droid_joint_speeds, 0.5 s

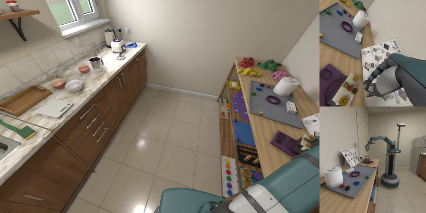R joints 51 55 46 40 -10, 553 -593 236, -6 -9 -99, 73 -69 2, 1, tips 18 36 124, 17 58 125, 6 45 62. Torso joints 686. Base. Camera 19 190 780, 69 15 -71, 21 -98 0

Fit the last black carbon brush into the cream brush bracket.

[-0.04, 0.18, 0.07, -0.26, -0.01, 1.00, -0.003, 0.000, 0.000, 0.000, 0.000, 0.000, 0.000, 0.000, 0.000, 0.000, 0.000, 0.000, 0.000]
